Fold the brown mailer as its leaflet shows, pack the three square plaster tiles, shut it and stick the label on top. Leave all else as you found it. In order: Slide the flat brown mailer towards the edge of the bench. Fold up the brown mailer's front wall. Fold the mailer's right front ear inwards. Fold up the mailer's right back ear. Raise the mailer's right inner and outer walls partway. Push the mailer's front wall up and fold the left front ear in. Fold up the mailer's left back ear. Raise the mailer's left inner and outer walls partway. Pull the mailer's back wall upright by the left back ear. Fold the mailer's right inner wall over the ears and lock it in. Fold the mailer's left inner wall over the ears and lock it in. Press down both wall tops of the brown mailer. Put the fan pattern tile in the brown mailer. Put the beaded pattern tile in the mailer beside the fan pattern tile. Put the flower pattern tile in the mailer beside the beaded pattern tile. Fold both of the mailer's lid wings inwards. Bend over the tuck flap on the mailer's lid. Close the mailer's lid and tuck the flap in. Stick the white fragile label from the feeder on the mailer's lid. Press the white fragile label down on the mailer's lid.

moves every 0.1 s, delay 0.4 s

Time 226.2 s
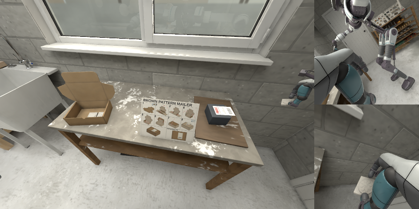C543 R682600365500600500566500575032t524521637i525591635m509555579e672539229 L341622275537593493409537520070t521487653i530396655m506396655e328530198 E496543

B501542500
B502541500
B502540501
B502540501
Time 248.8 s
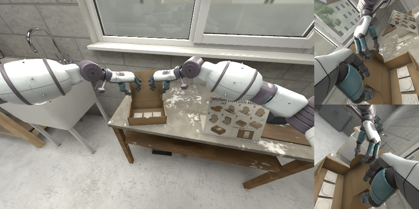C543 R501599390481595526408474530039t521525654i530585655m506585654e629567308 L462599387514595529415527454039t521475653i530415654m506415654e353543280 E496543

R512491505500473494500t501512498i500494498m500497499 L488493502499527506500t501491499i500504500m500502500e512510514
R507480502500481497500t501514498i500493498m500496499 L494479501500519503500t500498500i500499500m500499500
R503479500500491498500i500495499 L498478499500509501500i500498500m500499500
R501489499500497499500t499494502i500506502m500503501
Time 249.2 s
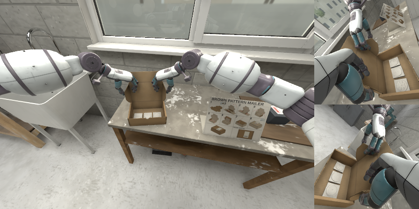C543 R508601393494598518401491513042t521525653i530586655m506587654e624563313 L454601388503598519405509469041t521474653i530413655m506413654e357546286 E496543

hold
hold
hold
Rt500499500 L500500501500501500500
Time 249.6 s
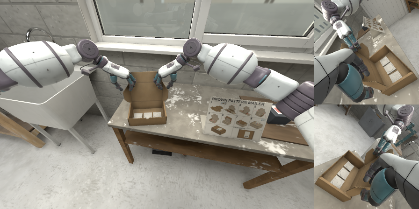C543 R511594393494598518401496490023t523538651i530579653m506583653e621560316 L452594388503598519400505492037t522471653i530413655m506413654e359545288 E496543

R500493498500501500500t500505500i500496500m500497500 L498493499500500500500t500503500i500498500m500497500
R500477496500504500500t500507500i500494500m500495500 L494479497499496499500t500504500i500497500m500496500
R497465493500509501500i500494500m500495500e507481498 L488471496497491497500t500503500
R491466491499517502500t500505500i500494500m500495500 L481477497494485494500
